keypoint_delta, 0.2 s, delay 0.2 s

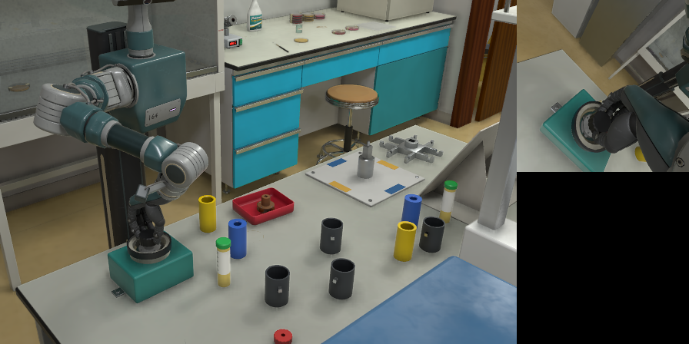R -230 689 1042, 0 100 -1, -82 0 58, 32, tips 13 24 124, 21 70 126, 3 70 125, -13 64 122, -28 65 109. Base. Camera 1656, 1 45 89, 100 -1 0

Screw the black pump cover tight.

R497500499473500498531500506t507540483i499475492m501486496r500500500l500500500 B500500500
